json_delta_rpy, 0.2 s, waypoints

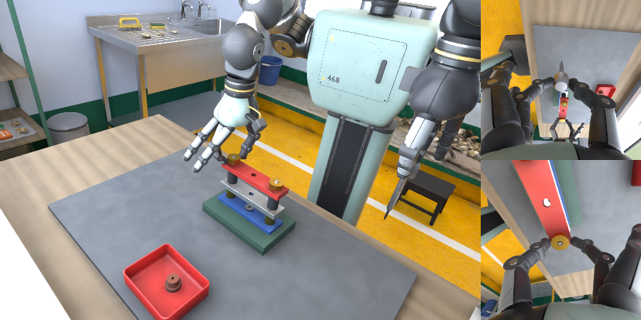R 511 -113 164, 0 -1 -100, 94 -35 0, 32, tips 0 -26 145, 23 103 129, 0 23 146, -23 103 129. L 518 214 296, 1 -1 -100, 99 -13 1, 20, tips 0 20 144, 23 -78 145, 0 -18 146, -23 -78 145. Base. Camera 998 221 532, -71 -46 -54, -59 81 8

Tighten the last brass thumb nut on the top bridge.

{"right": {"position": {"x": 0.3, "y": 0.7, "z": -0.5}, "rotation": {"roll": 0.2, "pitch": -0.2, "yaw": -1.2}, "grip": 0.17, "thumb": {"thumb_x": 0.0, "thumb_y": 6.0, "thumb_z": -1.0}, "index": {"index_x": 0.0, "index_y": 0.6, "index_z": -0.1}, "middle": {"middle_x": 0.0, "middle_y": -5.0, "middle_z": 0.0}}, "left": {"position": {"x": 0.1, "y": -0.6, "z": 0.5}, "rotation": {"roll": 0.2, "pitch": -0.1, "yaw": -0.4}, "grip": 0.05, "thumb": {"thumb_x": 0.0, "thumb_y": -11.9, "thumb_z": -3.9}, "index": {"index_x": 0.0, "index_y": -0.9, "index_z": -0.1}, "middle": {"middle_x": 0.0, "middle_y": 18.2, "middle_z": -7.2}, "ring": {"ring_x": 0.0, "ring_y": -0.9, "ring_z": -0.2}}, "base": {"forward": 0.0, "left": -0.1, "turn_left": 0.0}}
